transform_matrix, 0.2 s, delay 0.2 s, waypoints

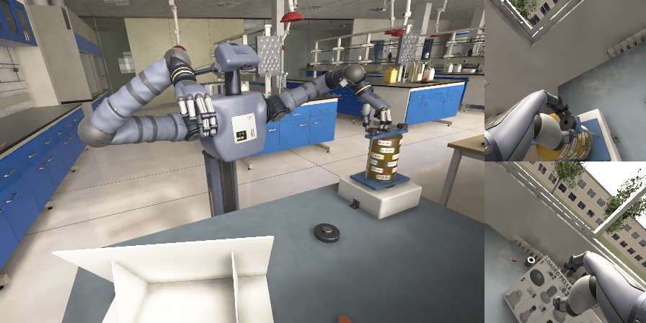R 420 -344 427, 26 -6 -96, 94 -20 26, 46, tips 15 16 125, 24 78 126, 6 78 125, -10 40 66, -22 39 60. L 526 290 325, 3 0 -100, -100 0 -3, 24, tips 16 -27 124, 24 -67 125, 6 -66 125, -10 -43 55, -22 -42 51. Base. Camera 935 -609 574, -75 54 -38, 60 80 -5
right matrix: 0.207 0.944 0.257 0.420 0.978 -0.199 -0.055 -0.344 -0.001 0.263 -0.965 0.427; gripper: 0.046; thumb: 0.015 0.016 0.125; index: 0.024 0.078 0.126; middle: 0.006 0.078 0.125; ring: -0.010 0.040 0.066; little: -0.022 0.039 0.060
left matrix: 0.003 -0.999 0.032 0.526 -1.000 -0.003 -0.002 0.290 0.002 -0.032 -0.999 0.325; gripper: 0.024; thumb: 0.016 -0.027 0.124; index: 0.024 -0.067 0.125; middle: 0.006 -0.066 0.125; ring: -0.010 -0.043 0.055; little: -0.022 -0.042 0.051
base: 0.000 0.000 0.000

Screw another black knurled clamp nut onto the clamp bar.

right matrix: 0.220 0.944 0.248 0.420 0.976 -0.213 -0.056 -0.344 0.000 0.254 -0.967 0.427; gripper: 0.047; thumb: 0.015 0.016 0.124; ring: -0.010 0.041 0.065; little: -0.021 0.039 0.060
left matrix: 0.007 -0.999 0.031 0.535 -1.000 -0.008 -0.003 0.290 0.004 -0.031 -1.000 0.326; gripper: 0.025; thumb: 0.016 -0.025 0.125; index: 0.024 -0.068 0.125; middle: 0.006 -0.068 0.125; ring: -0.010 -0.044 0.055
base: 0.000 0.000 0.001
